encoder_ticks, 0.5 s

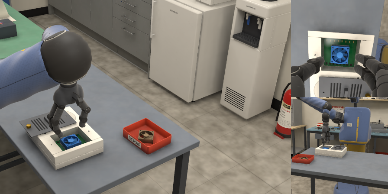R joints 129 41 -123 125 -70 21 -9, 625 -220 117, -1 0 -100, -100 4 1, 75, tips 0 -49 180, 15 48 181, -15 48 181. Torso joints 629. Camera 14 -1387 1020, 55 66 -51, 79 -62 5
3517,2517,652,3467,1251,2282,1943,75,0,-49,180,15,48,181,-15,48,181,629

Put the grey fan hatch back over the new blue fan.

3517,2518,652,3467,1251,2281,1943,152,0,-91,177,15,90,178,-15,90,178,629
